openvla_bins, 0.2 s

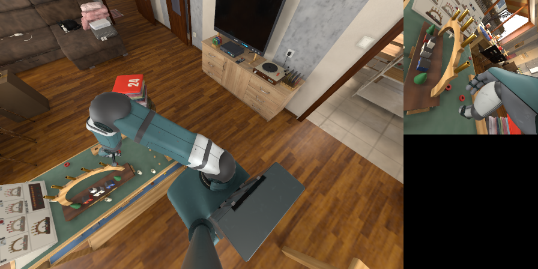R -522 123 808, 1 34 94, -100 -4 2, 39, tips 15 20 124, 24 74 126, 7 74 125. Base. Camera 1711, 0 -50 -87

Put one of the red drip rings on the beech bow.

111 134 135 118 133 137 103 128 128 128 128 128 128 128 128 128 128 128 128
